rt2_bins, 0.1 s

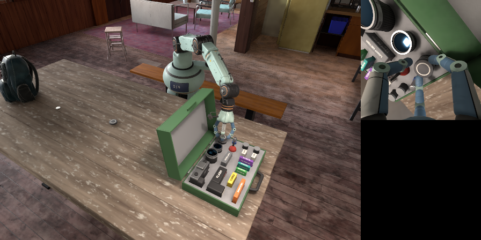R 622 377 89, 31 1 -95, -95 5 -31, 42, tips 0 -28 146, 28 10 146, -28 11 146. Base. Camera 1610 364 921, -78 -18 -60, -23 97 1

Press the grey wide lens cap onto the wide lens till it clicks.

0 128 128 129 128 128 128 165 128 128 128 128 130 128 128 129 128 128 128 128
